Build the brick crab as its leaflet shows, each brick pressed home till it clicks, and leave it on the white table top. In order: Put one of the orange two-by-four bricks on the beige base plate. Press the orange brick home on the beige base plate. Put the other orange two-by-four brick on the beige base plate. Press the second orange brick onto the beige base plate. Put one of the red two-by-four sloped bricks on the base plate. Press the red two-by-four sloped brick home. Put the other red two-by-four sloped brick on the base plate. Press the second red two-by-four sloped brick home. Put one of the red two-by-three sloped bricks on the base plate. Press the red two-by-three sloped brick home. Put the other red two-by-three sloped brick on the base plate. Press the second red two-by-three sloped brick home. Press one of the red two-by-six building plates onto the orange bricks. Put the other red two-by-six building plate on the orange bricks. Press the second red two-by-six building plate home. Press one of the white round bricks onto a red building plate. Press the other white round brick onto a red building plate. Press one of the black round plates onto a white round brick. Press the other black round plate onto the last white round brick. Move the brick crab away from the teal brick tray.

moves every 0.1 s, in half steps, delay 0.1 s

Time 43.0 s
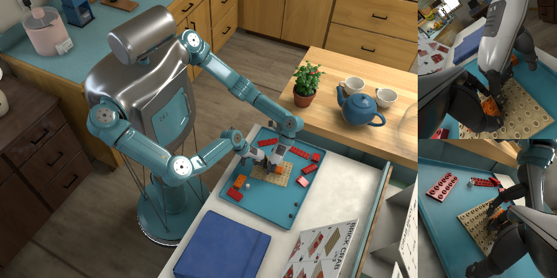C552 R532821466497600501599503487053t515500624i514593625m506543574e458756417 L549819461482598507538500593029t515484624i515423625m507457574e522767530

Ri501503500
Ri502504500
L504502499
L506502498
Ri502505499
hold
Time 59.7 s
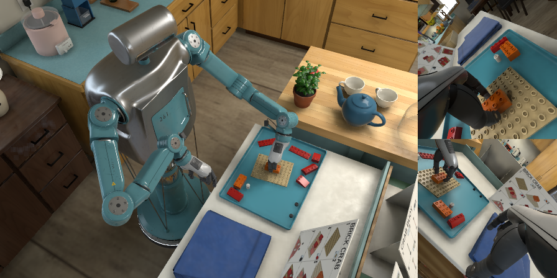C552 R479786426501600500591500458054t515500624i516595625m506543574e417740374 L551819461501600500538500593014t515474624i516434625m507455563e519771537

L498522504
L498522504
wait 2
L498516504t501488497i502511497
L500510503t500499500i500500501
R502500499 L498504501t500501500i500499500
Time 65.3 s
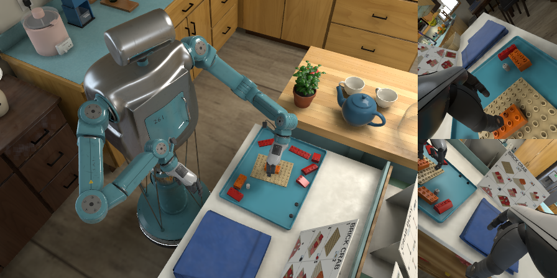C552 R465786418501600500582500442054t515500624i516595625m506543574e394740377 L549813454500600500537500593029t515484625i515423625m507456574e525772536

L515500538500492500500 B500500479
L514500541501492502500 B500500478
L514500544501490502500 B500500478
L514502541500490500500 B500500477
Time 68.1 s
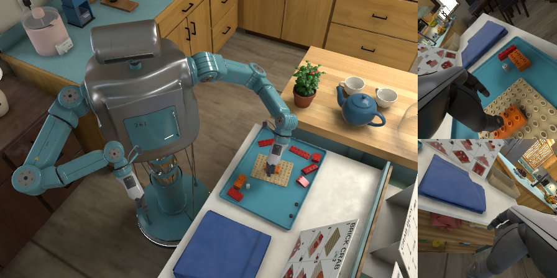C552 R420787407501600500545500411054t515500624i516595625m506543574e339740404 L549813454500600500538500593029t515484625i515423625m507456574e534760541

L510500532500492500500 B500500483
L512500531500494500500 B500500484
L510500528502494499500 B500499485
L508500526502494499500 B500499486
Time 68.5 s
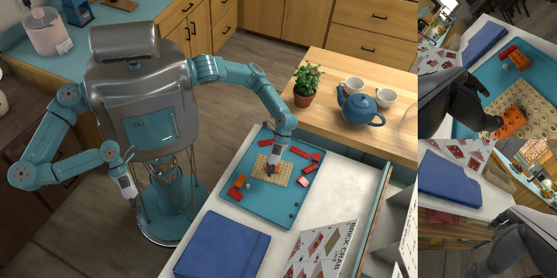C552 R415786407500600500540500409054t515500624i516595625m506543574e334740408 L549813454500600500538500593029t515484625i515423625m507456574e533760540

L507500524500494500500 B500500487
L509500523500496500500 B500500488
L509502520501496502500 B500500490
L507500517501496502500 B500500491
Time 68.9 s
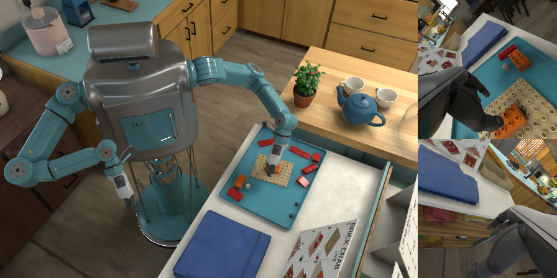C552 R412786407500600500537500407054t515500624i516595625m506543574e331740412 L549813454500600500538500593029t515484625i515423625m507456574e532759540

L505500514500496500500 B500500491
L505500514 B500500492
L504500512500498500500 B500500494
L504500509 B500500495
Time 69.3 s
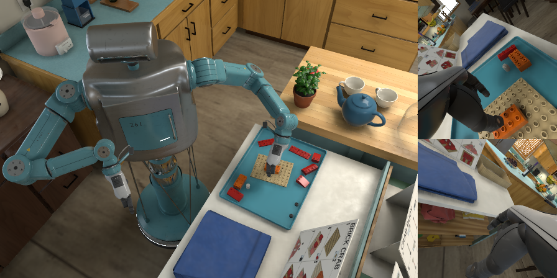C552 R409787407500600500535500406054t515500624i516595625m506543574e329740414 L549813454500600500538500593029t515484625i515423625m507456574e531759539

L503500508500498500500 B500500496
B500500497
L500500503
L501500502
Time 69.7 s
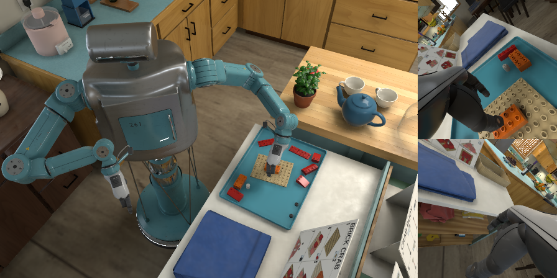C552 R408787408500600500534500406054t515500624i516595625m506543574e328740415 L549813454500600500538500593029t515484625i515423625m507456574e531759539

hold
hold
L496488501t500501500
L487478502502502499500t500507500i501494501
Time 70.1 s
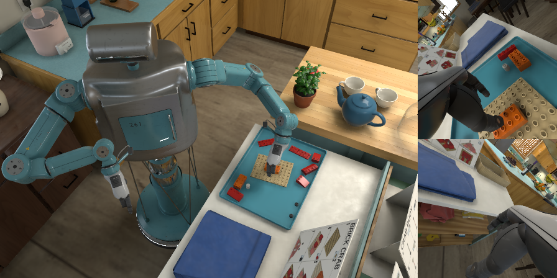C552 R409787408500600500534500406054t515500624i516595625m506543574e328740415 L548812454500600500538500593029t515484625i515423625m507456574e531759540

L461482503503508498500t500512500i501488501
L433492503506512498500t500514500i500486500
L415500504508516497500
L409500506509516496500
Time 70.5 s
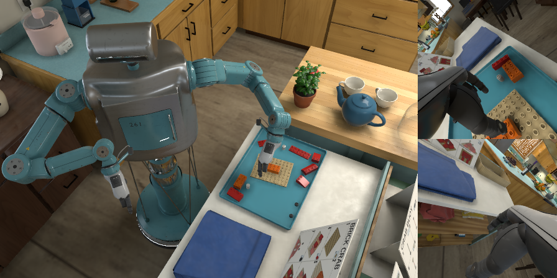C552 R409787408500600500534500406054t515500624i516595625m506543574e328740415 L536810455502600504545496589050t515497625i515409625m507456574e530757542

L414500507508516497500i500498500
L427504505506514498500
L458514503503508498500
L483520500
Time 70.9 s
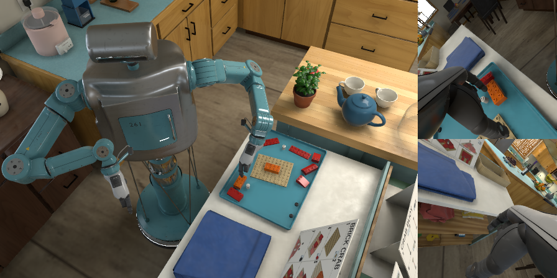C552 R408787408500600500534500406054t515500624i516595625m506543574e328740415 L522811456506600508553490584053t515499625i515407625m507456574e529758542

L496516501
hold
hold
hold
L503508498
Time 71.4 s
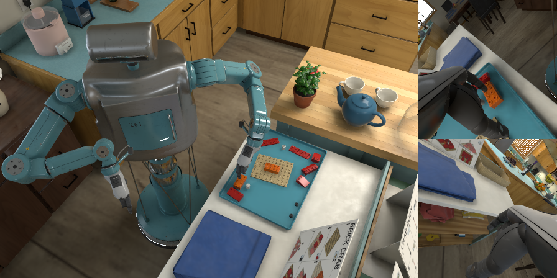C552 R409787408500600500534500406054t515500624i516595625m506543574e328740415 L521813456505600508553490584053t515499625i515407625m507456574e529758542

L503516498
L503518498
L501514502501498502500
L506508508
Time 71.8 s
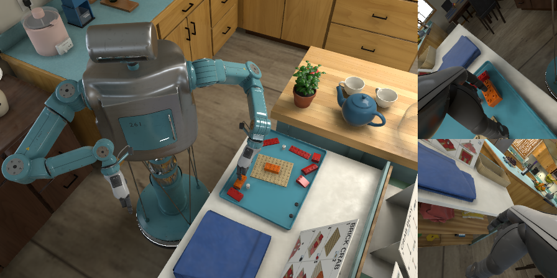C552 R409787408500600500534500406054t515500624i516595625m506543574e328740415 L522816456505600508553490584053t515499625i515407625m507456574e529759542

L512502516500500500500
L513500518
L506500513
L500492500498500501500
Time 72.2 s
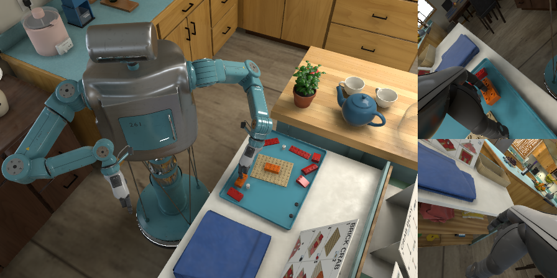C552 R409786408500600500534500406054t515500624i516595625m506543574e328740415 L524816459505600508553490585053t515499625i515407625m507456574e527758544

L492484489497500502500
L481486469493500505500
L473494458489500505500
L477498460489500505500
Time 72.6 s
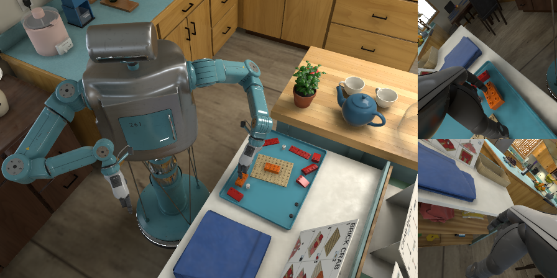C552 R408786408500600500534500406054t515500624i516595625m506543574e328740415 L521814455503600505553495585053t515499625i515407625m507456574e528760542

L482500471493500505500
L490500485497500502500
L497500495
L499500498498500501500
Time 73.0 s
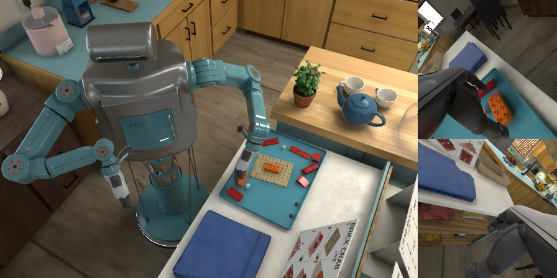C552 R409787408500600500534500406054t515500624i516595625m506543574e328740415 L518814450500600500553500585053t515499625i515407625m507456574e528762539

hold
hold
L499514498
L499528498
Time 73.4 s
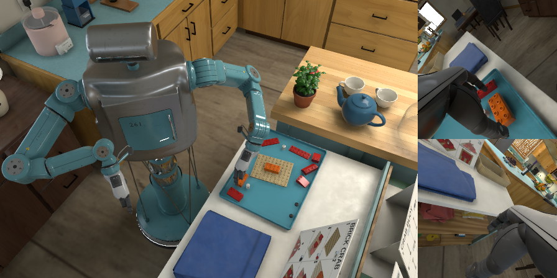C552 R409787408500600500534500406054t515500624i516595625m506543574e328740415 L517814449500600500553500585053t515499625i515407625m507456574e528762539

L500530497
L499526498
L500516500
hold
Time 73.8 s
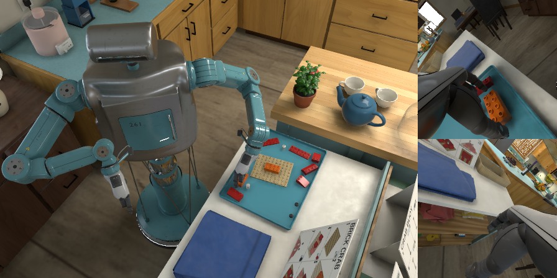C552 R409787408500600500534500406054t515500624i516595625m506543574e328740415 L517820449500600500553500585053t515499625i515407625m507456574e527764538

hold
Lt500499500i500502500
Lt500496500i500505500
hold
Lt500496500i500505500
Lt500496500i500505500
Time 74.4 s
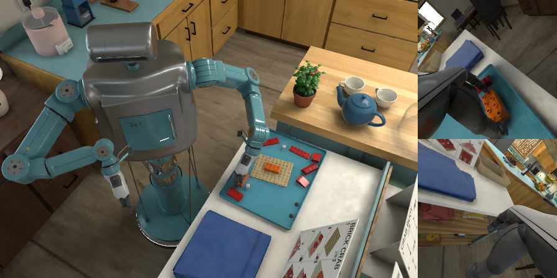C552 R409787408500600500534500406054t515500624i516595625m506543574e328740415 L517820449500600500553500585048t515496625i515411625m507456574e527764538

Li500505500
Lt500497500i500505500
Lt500497500i500505500
Lt500501500i500501500
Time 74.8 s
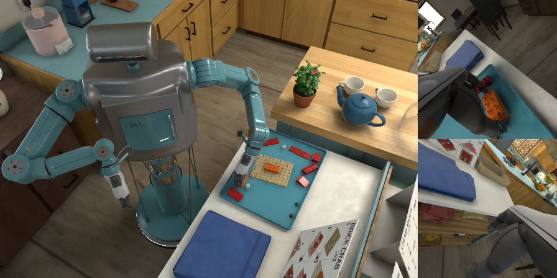C552 R409787408500600500534500406054t515500624i516595625m506543574e328740415 L517820449500600500553500585042t515494625i515417625m507456574e527764538

Lt500495500i500506500m500500499
Lt500488499i501511499m500500497
Lt501483499i502515498
Lm500500497
Lt501483499i501517498m500500497
Lm500500497
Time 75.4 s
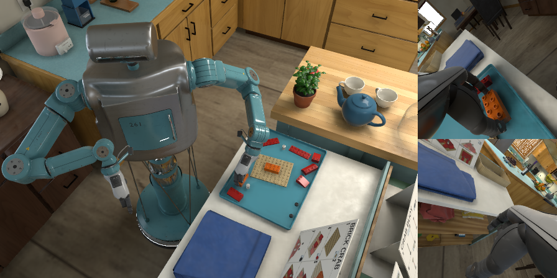C552 R409787408500600500534500406054t515500624i516595625m506543574e328740415 L517820449500600500553500585040t515492624i516419625m507456570e527764538

Lm500500497
hold
L500498500i501516498m500500497
L500482500
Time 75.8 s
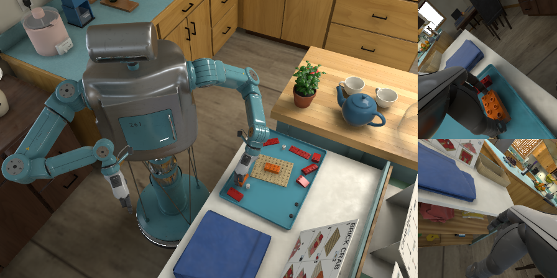C552 R409787408500600500534500406054t515500624i516595625m506543574e328740415 L517820449500600500553500585040t515492625i515419625m507456567e527764538

L501466502500496500500m500500497
L510462503500484500500
L520470503500468500500
L530480504500454500500m500499499e458518520
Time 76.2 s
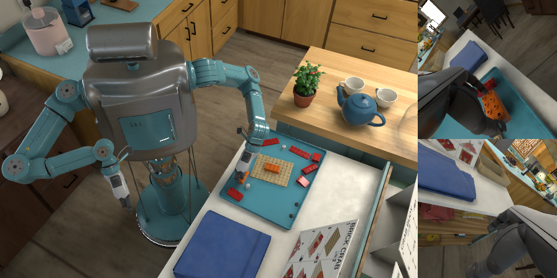C552 R409787408500600500534500406054t515500624i516595625m506543574e328740415 L519814449500600500546500589040t515492625i515419625m507456564e525763541

L537490504500444500500
L538494502500438500500
L539494504500438500500
L538494505500438500500
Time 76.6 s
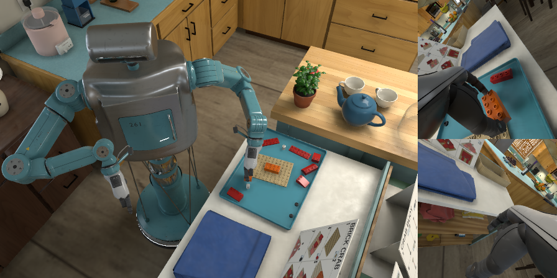C552 R409787408500600500534500406054t515500624i516595625m506543574e328740415 L526812450499600500506500600040t515492625i515419625m507455563e514769544

L538494505502438499500
L539494504500438497500
L539496504499438498500
L538496505500438500500
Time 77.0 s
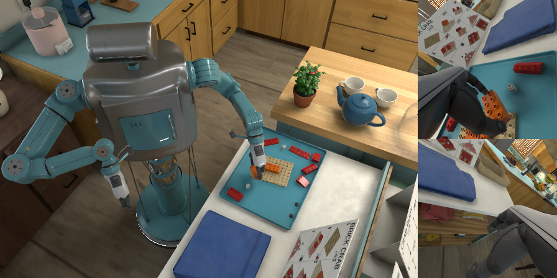C552 R409787408500600500534500406054t515500624i516595625m506543574e328740415 L535810451500600500461500592040t515492625i515419625m507455563e502777540

L538494505500438500500e467534460
L538494505502438499500e484526460
L537494504502440499500e501520463
L534494503500444500500e509514464
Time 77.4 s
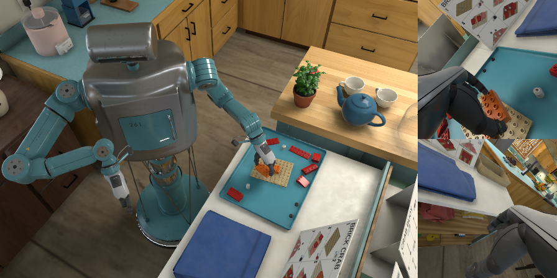C552 R409786408500600500534500406054t515500624i516595625m506543574e328740415 L543809452500600500424500565040t515492625i515419625m507455563e498783532

L531498503500452500500e504516463
L521508502502468499500e496512473
L508516501502484499500e491508487
L503512500
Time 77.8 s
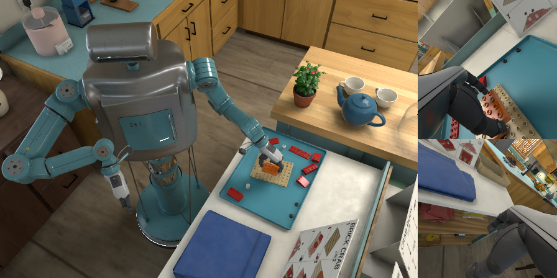C552 R409787408500600500534500406054t515500624i516595625m506543574e328740415 L548810453500600500408500540040t515492625i515419625m507455563e498785526

hold
L500500500
hold
L500502500
L499514498t500482498e507494510
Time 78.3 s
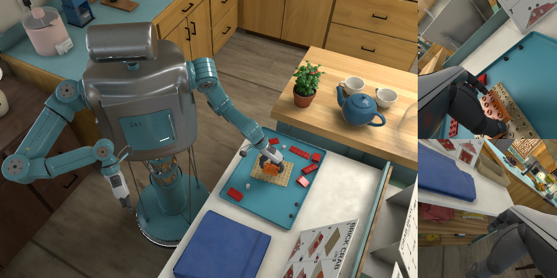C552 R409787408500600500534500406054t515500624i516595625m506543574e328740415 L549811453500600500408500539040t515492625i515419625m507455563e497785526

L499526498e506494513
L500530503e505494514
L500526503e505492514
L500518503
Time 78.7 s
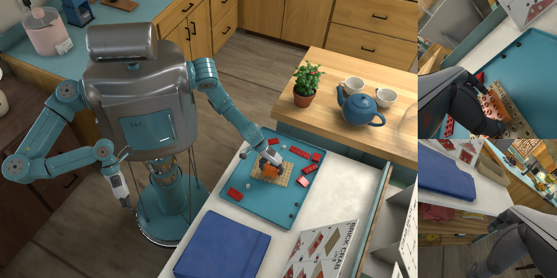C552 R409787408500600500534500406054t515500624i516595625m506543574e328740415 L548816453500600500408500539040t515492624i515419625m507455563e499784529

L501510502500502500500
hold
hold
hold
